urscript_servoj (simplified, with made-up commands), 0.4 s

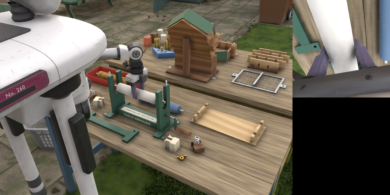R joints -65 92 92 110 89 88 47, 701 82 930, 0 0 -100, 100 -4 0, 47. Torso joints 676. Base. Camera -217 -623 1636, 69 49 -53, 55 -83 -6
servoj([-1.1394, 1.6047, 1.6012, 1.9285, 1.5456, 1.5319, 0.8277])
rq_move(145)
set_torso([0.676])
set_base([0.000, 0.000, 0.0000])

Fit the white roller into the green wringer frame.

servoj([-1.1383, 1.5690, 1.6569, 1.9264, 1.5998, 1.4915, 0.8262])
rq_move(169)
set_base([0.000, 0.000, -0.0001])
